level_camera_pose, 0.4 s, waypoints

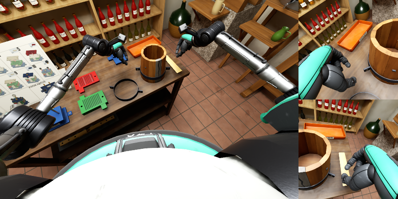R 151 446 510, -30 96 0, -1 0 100, 2, tips 16 33 122, 17 57 123, 7 43 73, -10 40 64, -21 39 58. L -126 476 494, 34 94 0, 2 0 -100, 15, tips 15 -26 125, 15 -68 125, 6 -44 74, -10 -40 66, -21 -39 60. Base. Head -8 62. Camera 1458, 0 89 46, 100 0 0
R538612378470596500499500600002t500500500i500500500m500500500r500500500l500500500 L468619373534594500502500400015t500500500i500500500m500500500r500500500l500500500 B500500500 E500500

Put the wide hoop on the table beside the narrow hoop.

R538623381467594498496501600016t499492502i498510502m500500502r500500502l500500501 L474623380534594502503501400016l500500499
